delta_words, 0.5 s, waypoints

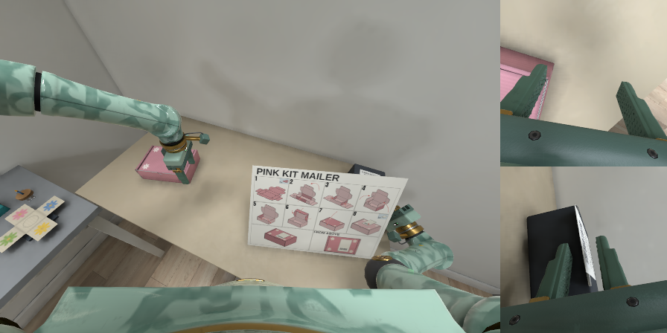R 473 562 302, -39 -1 92, 0 -100 -1, 28. L -215 466 349, 0 100 -1, -2 -1 -100, 77. Base. Head 0 52. Camera 637, 0 79 62, 100 0 0

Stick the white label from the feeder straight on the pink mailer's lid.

R right 1 tipaway 0 close 28 L right 0 tipaway 0 B500500500 E502500
